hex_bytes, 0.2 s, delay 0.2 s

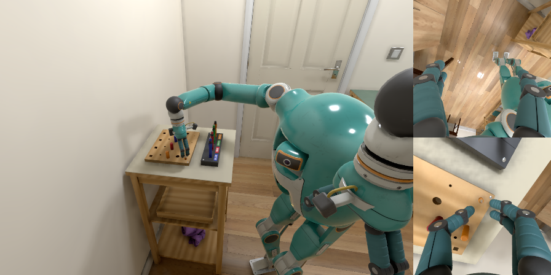R -114 611 799, 9 99 -7, 35 -9 -93, 26, tips 0 -22 145, 12 21 146, -12 21 146. L 203 322 187, 0 100 0, -26 0 97, 126, tips 0 75 145, 12 -74 147, -12 -74 147. Base. Camera 1525, 0 55 83, 100 1 0

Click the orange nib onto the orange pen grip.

7FD7F88798067F67F1DEA8008118008007E18018007ED800800800800800800800000800800800800800800800800800800800800
